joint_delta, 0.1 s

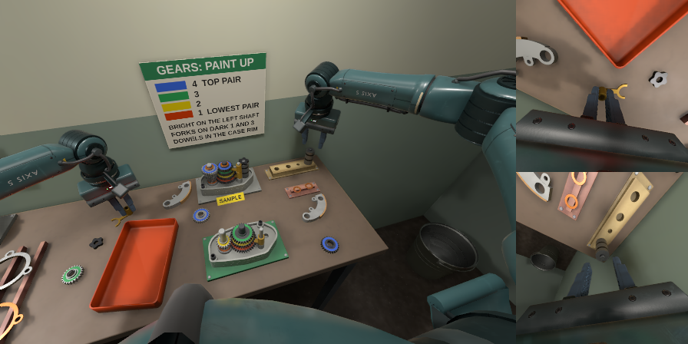R joints 93 45 -100 76 -100 79 -104, 585 -333 109, 17 -16 -97, 68 73 0, 39. L joints 79 36 -92 75 -96 79 -118, 547 223 23, 0 0 -100, -38 92 0, 14. Torso joints 353. Base. Camera 109 -22 497, 70 -20 -69, -27 -96 0

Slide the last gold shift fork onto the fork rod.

R500500500500500500500500 L511504504509505513493486
